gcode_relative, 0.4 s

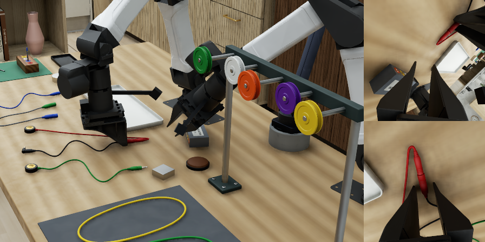R 328 -241 13, -5 4 -100, 41 91 2, 28. L 245 -146 53, 5 -67 -74, 31 -69 65, 27. Camera 1036 866 645, -57 -71 -41, -78 62 1

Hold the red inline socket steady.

T1 G91 G1 X-2.3 Y-4.1 Z-0.2 A-0.7 B0.6 C-0.3 S0.0
T2 G91 G1 X0.0 Y0.0 Z0.0 A0.0 B0.0 C0.0 S26.6
